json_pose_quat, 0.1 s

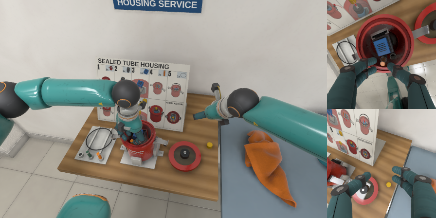R 528 -286 191, 53 23 -82, 40 -92 0, 47, tips 0 -33 146, 12 32 146, -12 31 146. L 427 -24 150, 7 13 -99, -45 -88 -14, 23, tips 0 22 146, 12 -18 147, -12 -18 146. Base. Camera 77 -198 702, 67 10 -74, 12 -99 -3
{"right": {"position": [0.528, -0.286, 0.191], "rotation": [0.063, -0.933, -0.192, -0.297], "gripper": 0.047, "thumb": [0.000, -0.033, 0.146], "index": [0.012, 0.032, 0.146], "middle": [-0.012, 0.031, 0.146]}, "left": {"position": [0.427, -0.024, 0.150], "rotation": [0.069, -0.970, 0.234, -0.019], "gripper": 0.023, "thumb": [0.000, 0.022, 0.146], "index": [0.012, -0.018, 0.147], "middle": [-0.012, -0.018, 0.146]}, "base": [0.000, 0.000, 0.000]}

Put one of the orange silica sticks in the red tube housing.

{"right": {"position": [0.527, -0.287, 0.192], "rotation": [0.063, -0.933, -0.192, -0.298], "gripper": 0.048, "middle": [-0.012, 0.032, 0.146]}, "left": {"position": [0.423, -0.013, 0.169], "rotation": [0.056, -0.959, 0.274, -0.046], "gripper": 0.045, "thumb": [0.000, 0.038, 0.147], "index": [0.012, -0.025, 0.147], "middle": [-0.012, -0.026, 0.146]}}
